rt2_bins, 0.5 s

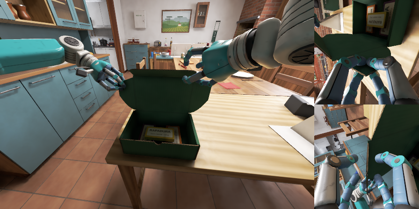R 490 -68 1028, 80 41 -45, -60 66 -46, 46, tips 0 -29 123, 30 0 123, 0 30 123, -29 0 123. L 541 179 951, -8 -81 -58, -76 43 -49, 1, tips 0 9 121, 10 0 122, 0 -5 122, -6 0 123. Base. Head 5 32. Camera 166 8 1109, 85 8 -53, 9 -100 0

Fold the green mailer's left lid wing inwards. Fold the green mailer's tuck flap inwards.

0 116 127 136 150 176 102 163 128 128 128 128 128 128 128 128 128 128 128 128 128 128 128 128 128 128 255 128 128 128 129 128 128 128 128 128 128 127 128 128 128 128 128 128
